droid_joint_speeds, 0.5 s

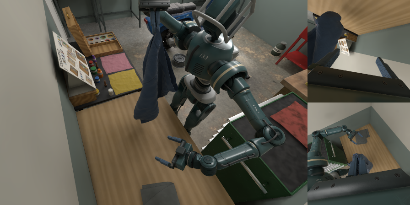R joints 124 11 -61 63 -62 92 -7, 418 56 1511, 13 65 -74, 98 -19 1, 4. L joints 9 84 -17 94 147 -50 -78, 481 373 1108, 52 -74 -42, 82 57 0, 110. Torso joints 498. Base. Camera 673 569 1818, -29 -52 -80, -91 40 7

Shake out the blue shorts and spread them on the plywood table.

[0.01, 0.00, 0.00, -0.02, 0.00, 0.01, -0.01, 0.94, 0.00, 0.00, 0.00, 0.00, 0.00, 0.00, 0.00, 0.00, 0.000, 0.000, 0.000, 0.000]
